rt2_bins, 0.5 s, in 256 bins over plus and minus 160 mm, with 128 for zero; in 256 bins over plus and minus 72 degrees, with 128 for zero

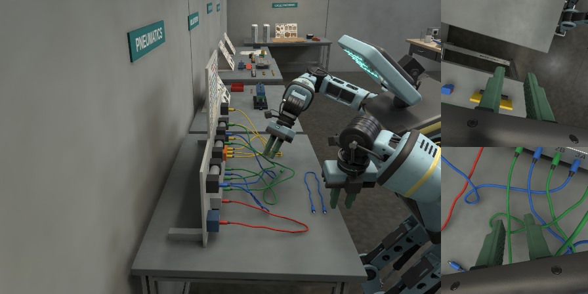R 548 -84 177, 44 30 -84, 57 -82 0, 26. L 409 413 276, 2 -25 -97, -100 -5 0, 26. Base. Camera 655 1172 761, 6 -91 -40, -100 -6 -2

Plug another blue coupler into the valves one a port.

0 44 188 92 126 130 191 196 128 128 128 128 128 128 194 128 128 128
